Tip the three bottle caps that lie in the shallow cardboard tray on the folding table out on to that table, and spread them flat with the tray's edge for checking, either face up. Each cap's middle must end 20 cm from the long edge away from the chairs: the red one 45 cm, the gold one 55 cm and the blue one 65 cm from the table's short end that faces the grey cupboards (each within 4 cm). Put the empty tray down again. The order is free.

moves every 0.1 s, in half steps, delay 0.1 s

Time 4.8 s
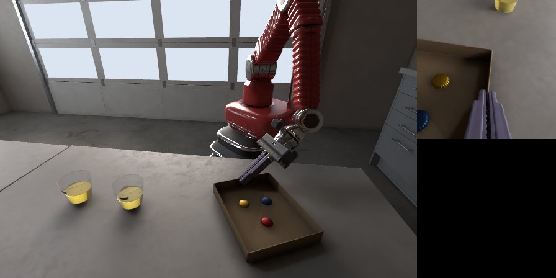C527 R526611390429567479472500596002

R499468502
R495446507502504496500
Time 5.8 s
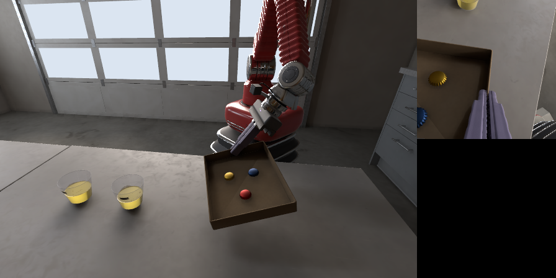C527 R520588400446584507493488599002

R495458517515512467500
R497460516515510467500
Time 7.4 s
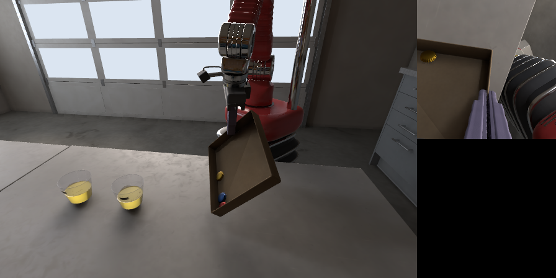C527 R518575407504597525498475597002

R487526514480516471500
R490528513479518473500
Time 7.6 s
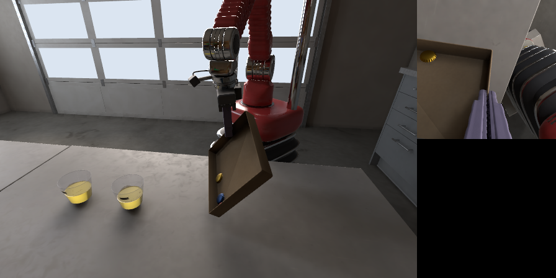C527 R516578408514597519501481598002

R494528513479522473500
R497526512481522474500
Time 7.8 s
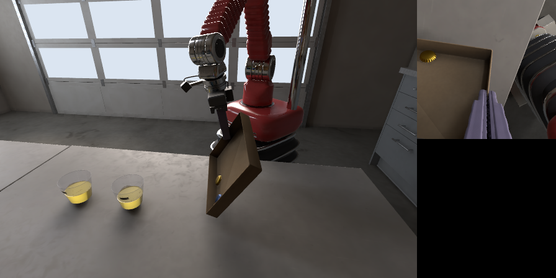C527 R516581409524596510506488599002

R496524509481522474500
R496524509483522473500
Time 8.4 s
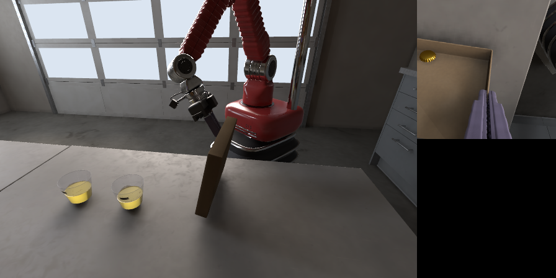C527 R514588412551585486527500596002

R489502506489516467500
R488502508487516466500
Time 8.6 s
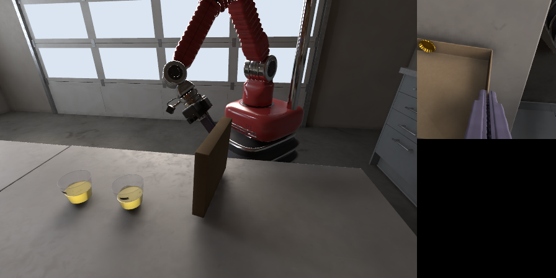C527 R513589412559578479532500595002

R487502510487514466500
R484502511486512468500
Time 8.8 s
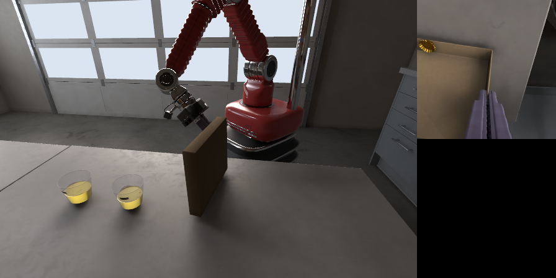C527 R512589413567569473538500593002

R482502512484508467500
R479502513483504464500
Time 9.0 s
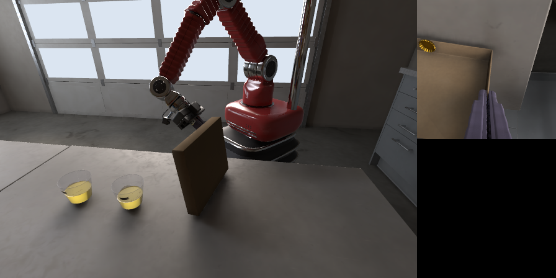C527 R510590414573560467541500591002

R476504514483502464500
R476506514483502464500
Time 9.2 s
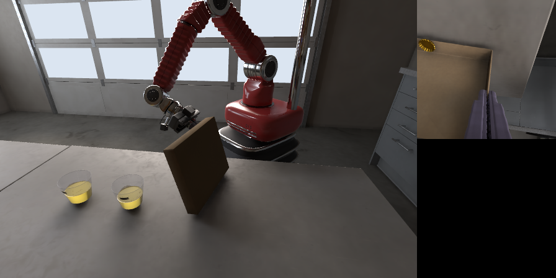C527 R508590415580548463542500591002

R476508514483500464500
R477510512484500467500
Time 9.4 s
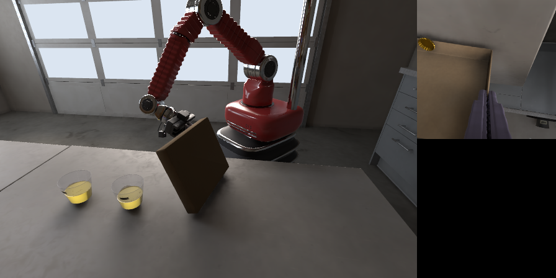C527 R505591417585535460543500590002

R483510508486500472500
R490506507489500480500
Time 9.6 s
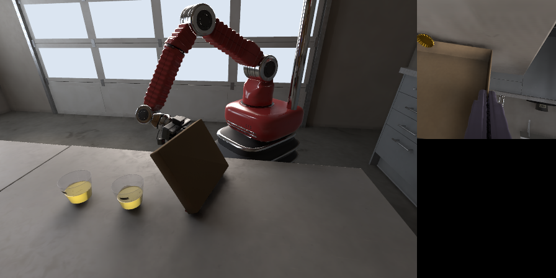C527 R503592418588523459543500590002

R499500502
R508494497
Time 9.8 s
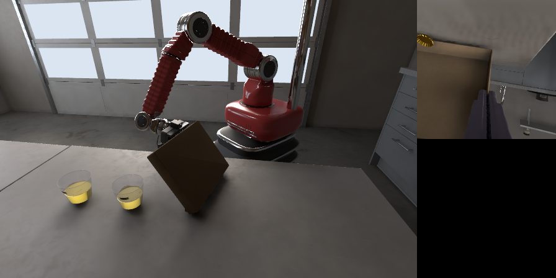C527 R502593418589516458542500591002

R520486489502500505500
R524482485505500509500
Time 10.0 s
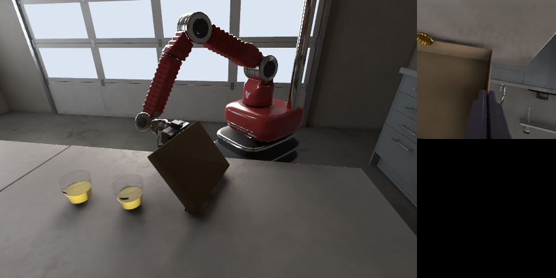C527 R503592418589516458542500591002

R506474467508498517500
R480470452508494521500
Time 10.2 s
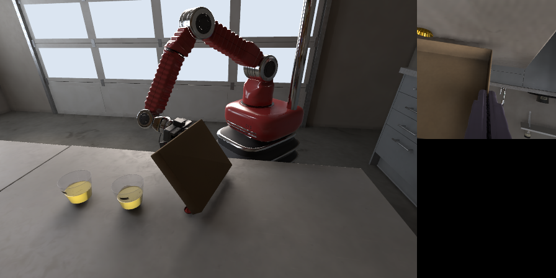C527 R506591416589520459542500591002

R461472435510490526500
R454478427511490529500
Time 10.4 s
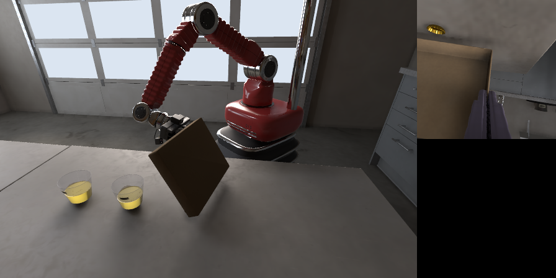C527 R503588410588529462540500592002

R451482424510490531500
R449486423510490531500
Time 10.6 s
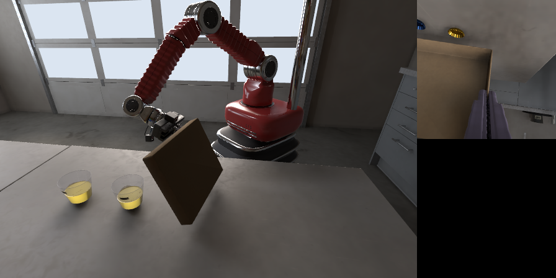C527 R498586402586540467536500593002

R449492423510490533500
R449494423508490532500
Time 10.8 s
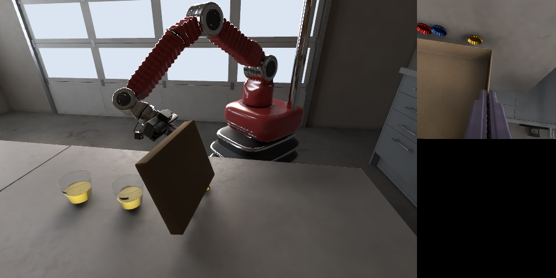C527 R492585394582550473532499595002

R448498425508492532500
R450502425508492532500
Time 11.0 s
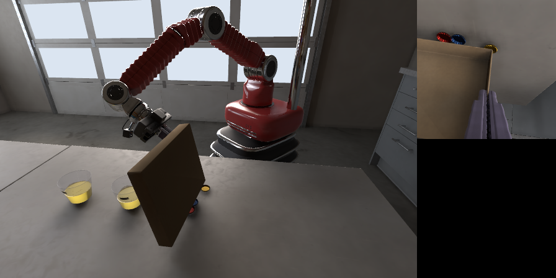C527 R487585387577560478528500596002

R457504435505492528500
R465506450504494521500
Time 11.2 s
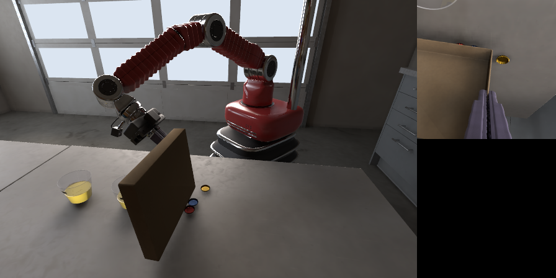C527 R482585379571569482525500597002

R479504473501498512500
R493502490
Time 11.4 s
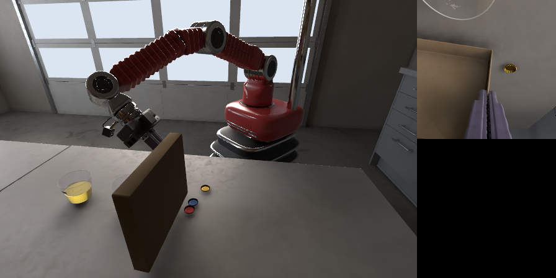C527 R479586375566573484523500597002

hold
hold
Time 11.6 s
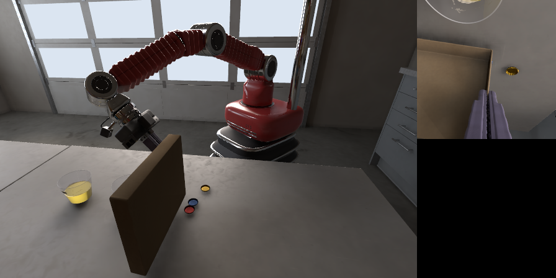C527 R478586374566574484523500597002

hold
R491502481501504507500
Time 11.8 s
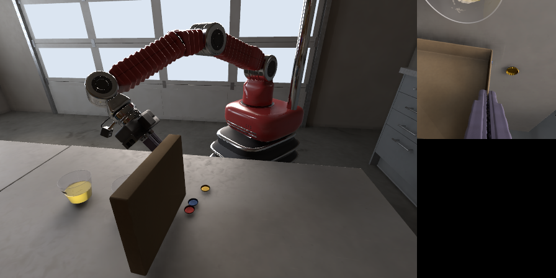C527 R478586374566574484523500597002

R486508463502508514500
R493520466503506512500
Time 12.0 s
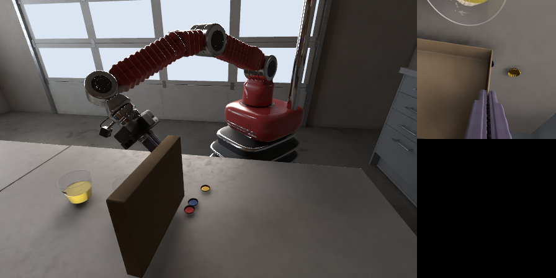C527 R477587372563576484525500597002

R505524483
R517520490
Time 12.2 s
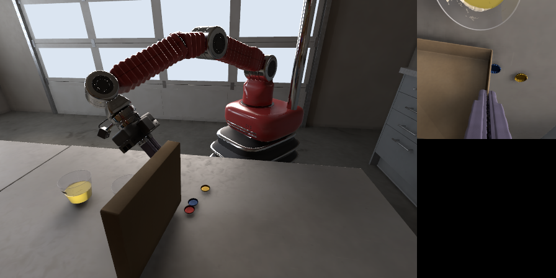C527 R477590369560578484527499596002

R526504485
R538496479
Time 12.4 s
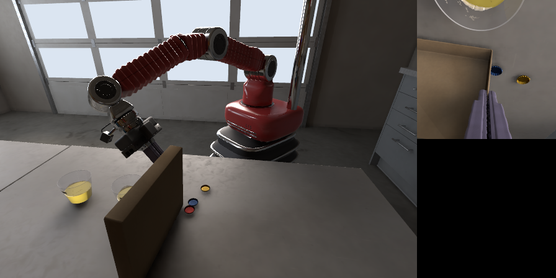C527 R479592368560578484527500596002

R544496476
R540498478
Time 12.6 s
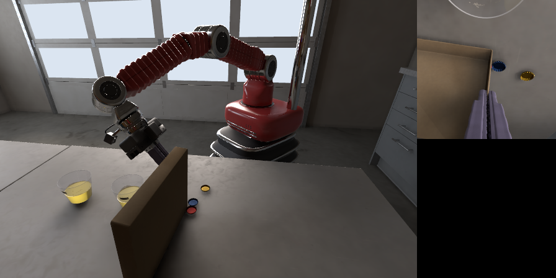C527 R483591365560578484527500596002

R532494481
R513482490
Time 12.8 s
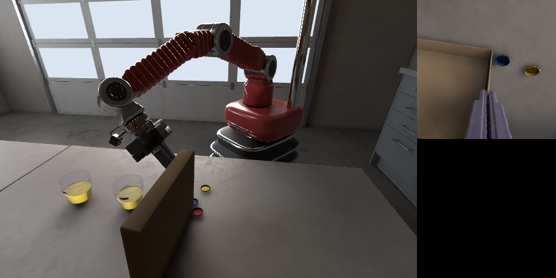C527 R487592363560578484527500596002

R498472499499500502500
R489474500500496509500
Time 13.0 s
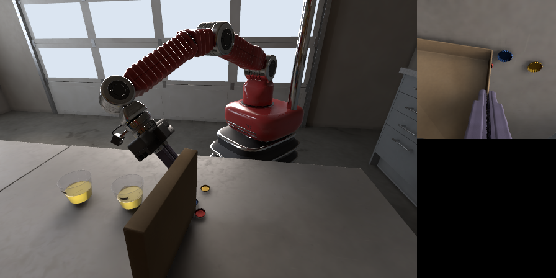C527 R487590362560579484527500596002

R490484498503490519500
R492490494506484527500
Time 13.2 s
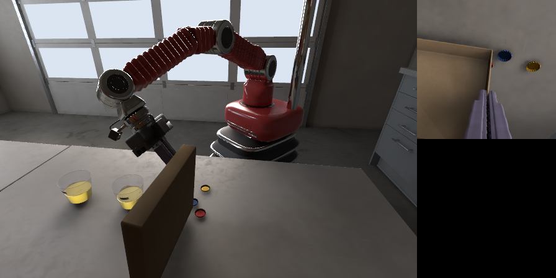C527 R486588362557581485525500597002

R488492493506482531500
R486494492506480536500
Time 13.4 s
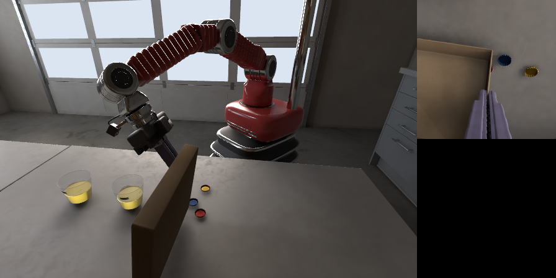C527 R485587362550586490519500598002

R485496489504480535500
R485498489503482534500
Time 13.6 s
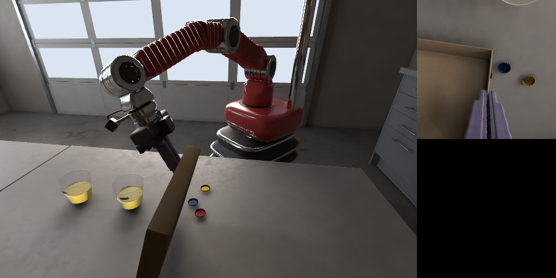C527 R484587361539592495512500599002

R483504488502482536500
R485504489500480535500
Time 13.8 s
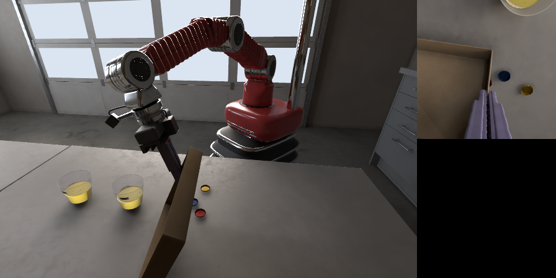C527 R482587360529596498506500600002

R485506489500480535500
R483508488497482536500
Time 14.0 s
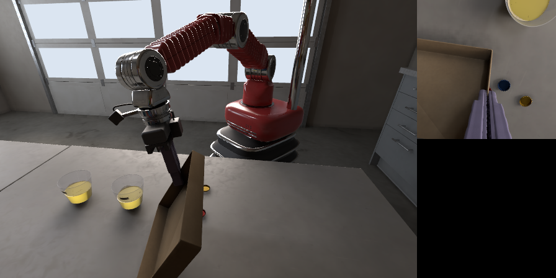C527 R481588359517599500498500600002

R484510486497482536500
R484510486495480535500
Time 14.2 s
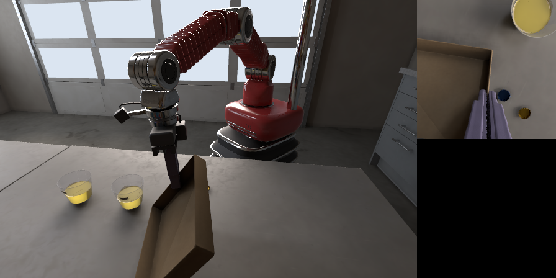C527 R479589357505600500492500600002

R485512485495480535500
R485514485494482534500
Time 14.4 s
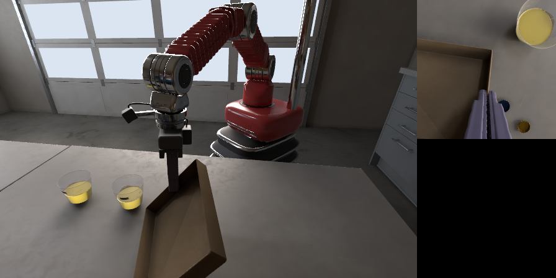C527 R477591356493600499485500599002

R486516483492482534500
R485518485491480535500
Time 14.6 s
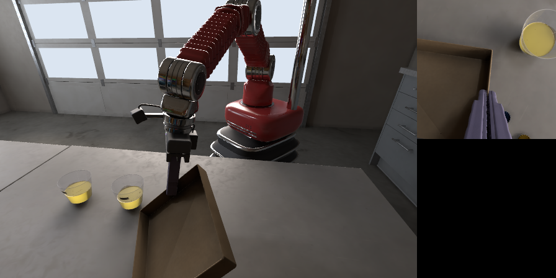C527 R476593354481598496479500598002

R486518483489480535500
R486520483490480533500
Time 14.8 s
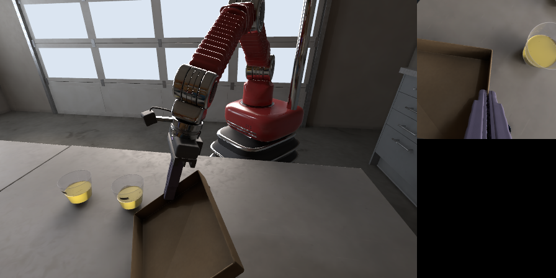C527 R474595353470595491471500596002

R487520481488482532500
R487522481485482533500
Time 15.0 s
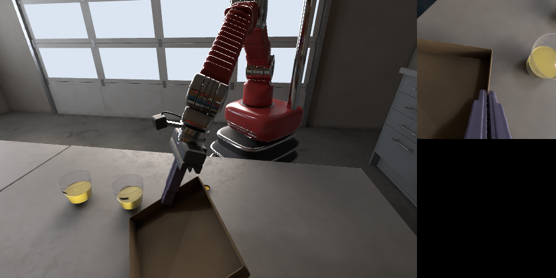C527 R472597351460591485465500594002

R487522481485482533500
R490522483485482528500
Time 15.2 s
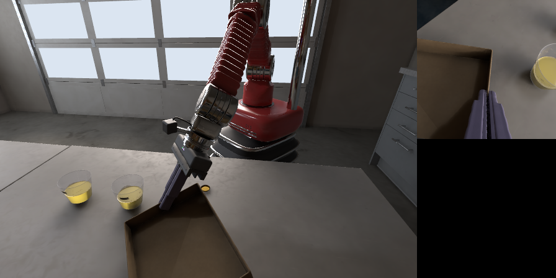C527 R471600349451585478459500591002

R492520483487484525500
R490518487488486523500
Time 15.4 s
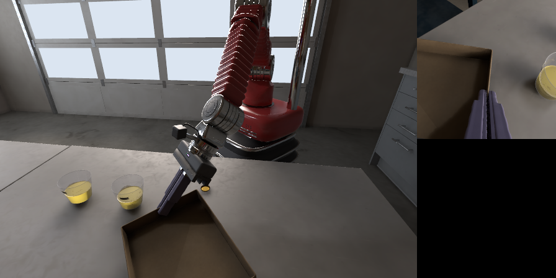C527 R470602347445579471454500589002

R493516486488486523500
R493508486486486522500
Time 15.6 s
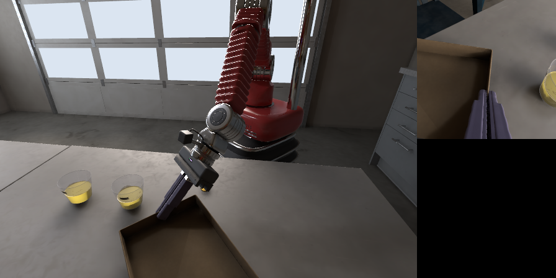C527 R469605346441573465449500586002

R494498484487486520500
R492486483484484521500
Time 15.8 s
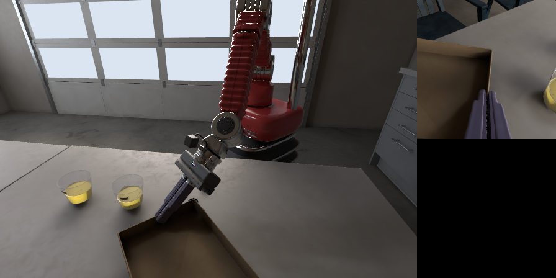C527 R469606345438567459445500584002

R493480482483484523500
R495478482481484522500
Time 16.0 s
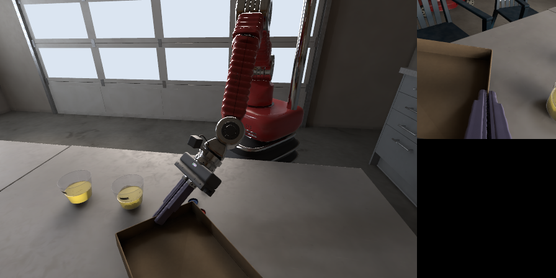C527 R468604343435560452441500580002

R498482484483486519500
R502498495488490512500
